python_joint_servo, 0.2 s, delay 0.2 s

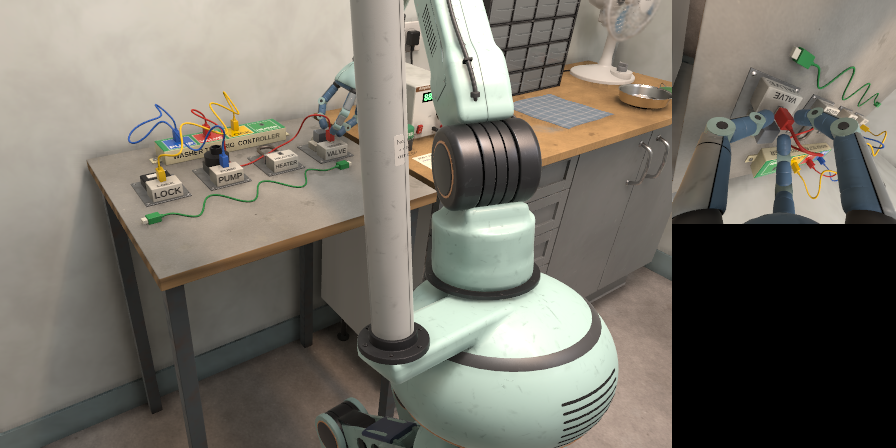R joints 25 30 88 34 70 -132, 478 -96 870, -1 51 -86, 1 86 51, 28, tips 0 -22 146, 19 11 146, -19 11 146. Torso joints 161. Base. Camera -489 557 1317, 70 -49 -52, -56 -83 3
arm.servo_j([0.428, 0.517, 1.542, 0.600, 1.227, -2.296])
arm.gripper.move(0.028)
arm.move_thumb(0.000, -0.022, 0.146)
arm.move_index(0.019, 0.011, 0.146)
arm.move_middle(-0.019, 0.011, 0.146)
torso.move(0.161)
base.move(0.000, 0.000, 0.000)

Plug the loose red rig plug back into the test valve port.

arm.servo_j([0.428, 0.506, 1.552, 0.607, 1.219, -2.304])
arm.gripper.move(0.018)
arm.move_thumb(0.000, -0.015, 0.146)
arm.move_index(0.013, 0.007, 0.146)
arm.move_middle(-0.013, 0.008, 0.146)
